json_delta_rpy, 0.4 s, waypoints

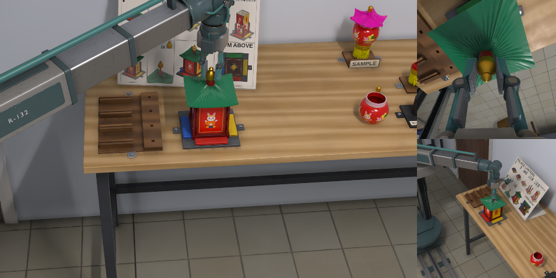R 670 421 199, 0 0 -100, 91 -41 0, 24. Base. Camera 458 -1062 1284, 11 74 -66, 99 -11 3

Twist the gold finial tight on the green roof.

{"arm": {"rotation": {"roll": 0.0, "pitch": 0.0, "yaw": -21.0}, "grip": 0.38}, "base": {"forward": -0.2, "left": 0.0, "turn_left": 0.0}}
